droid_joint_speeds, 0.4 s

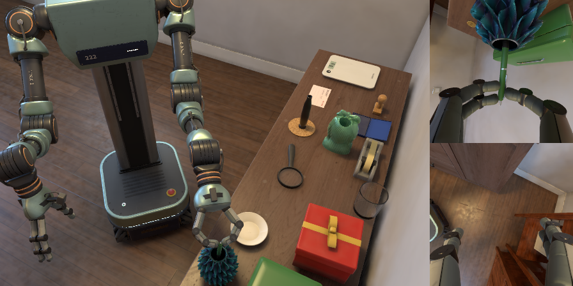R joints 38 6 88 15 -105 26, 644 -242 92, 33 15 -93, 88 -40 26, 126, tips 0 -75 146, 12 74 147, -12 74 147. L joints 46 -8 62 -2 -41 -92, 847 140 175, 92 -11 -37, 11 99 -4, 7, tips 0 13 130, 12 -10 131, -12 -11 130. Torso joints 638. Camera 1225 7 964, -65 20 -73, 30 95 0

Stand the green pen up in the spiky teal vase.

[0.00, 0.00, 0.00, 0.00, 0.00, 0.00, 0.00, 0.000, 0.000, 0.000, 0.000, 0.000, 0.000, 0.000, 0.000, 0.000, -0.15, 0.01, -0.03, 0.02, 0.18, -0.03, 1.00, 0.000, 0.000, 0.000, 0.000, 0.000, 0.000, 0.000, 0.000, 0.000, 0.000]
